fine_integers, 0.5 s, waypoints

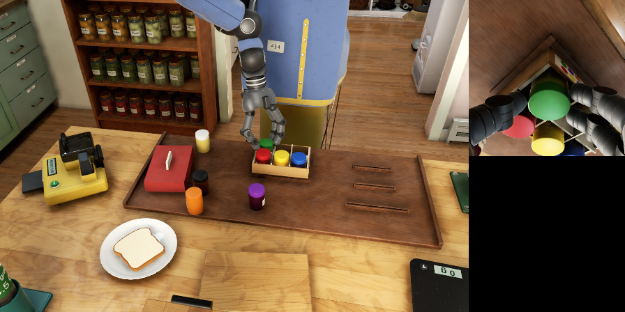R 565 -15 950, 23 20 -95, -71 70 -2, 45, tips 0 -34 176, 15 34 178, -15 33 178. Base. Camera 1587 163 1714, -76 -21 -62, -24 97 -3
56520,-1481,94972,-11051,26217,1458,4462,0,-3376,17635,1517,3366,17762,-1517,3305,17803,0,0,0

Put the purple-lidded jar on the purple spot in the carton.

56675,-1471,97146,-11050,26216,1455,4803,0,-3633,17636,1517,3445,17864,-1517,3448,17798,-2,4,3
